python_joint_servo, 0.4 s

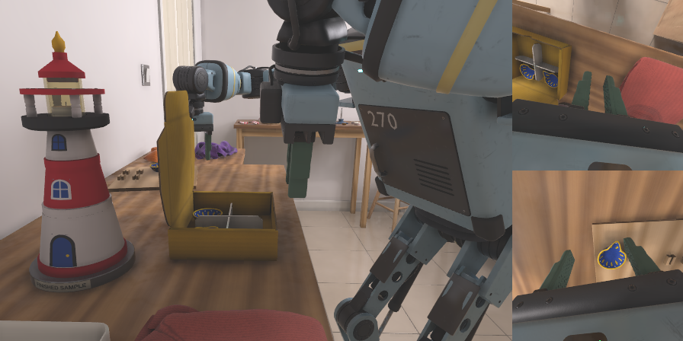R joints 104 59 -79 102 82 -94 133, 505 -345 92, 1 -4 -100, 100 -1 1, 76. L joints 101 52 -61 105 99 -100 34, 475 242 178, -8 -25 -96, 32 91 -26, 20. Torso joints 413. Base. Camera 651 587 287, -33 -91 -25, -94 34 1
right.servo_j([1.820, 1.028, -1.375, 1.782, 1.434, -1.633, 2.323])
right.gripper.move(0.076)
left.servo_j([1.768, 0.912, -1.067, 1.840, 1.722, -1.749, 0.596])
left.gripper.move(0.020)
torso.move(0.413)
base.move(0.000, 0.000, 0.000)

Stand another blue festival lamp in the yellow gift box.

right.servo_j([1.799, 1.069, -1.386, 1.600, 1.459, -1.558, 2.233])
left.servo_j([1.768, 0.912, -1.067, 1.840, 1.722, -1.749, 0.595])
